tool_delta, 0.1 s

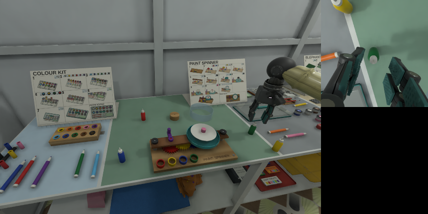R 463 397 531, 0 100 0, -94 0 34, 43. Base. Camera 1305, 0 54 84, 100 0 0

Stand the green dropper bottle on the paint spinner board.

R499499508 B500500500
